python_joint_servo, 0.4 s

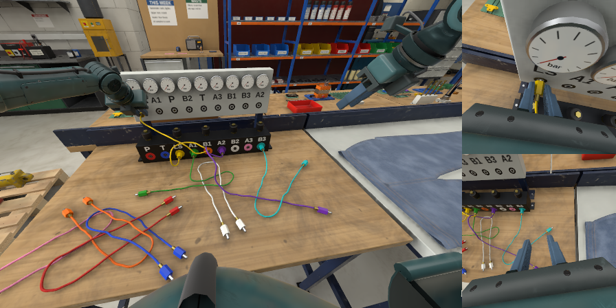R joints 116 78 -83 107 96 -89 16, 456 -372 303, 52 13 -85, 25 -97 1, 32. L joints 111 30 -119 63 90 -47 39, 723 249 197, 67 0 -74, 1 -100 0, 18. Torso joints 331. Base. Camera 110 -12 450, 77 -11 -63, -15 -99 0
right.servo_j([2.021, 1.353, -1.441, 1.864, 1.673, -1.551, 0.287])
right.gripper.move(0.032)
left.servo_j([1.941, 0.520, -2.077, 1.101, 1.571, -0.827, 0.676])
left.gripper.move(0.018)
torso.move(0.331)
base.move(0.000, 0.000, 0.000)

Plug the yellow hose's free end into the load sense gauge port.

right.servo_j([2.014, 1.342, -1.446, 1.850, 1.670, -1.546, 0.283])
left.servo_j([1.889, 0.479, -2.055, 0.995, 1.578, -0.781, 0.623])
left.gripper.move(0.000)
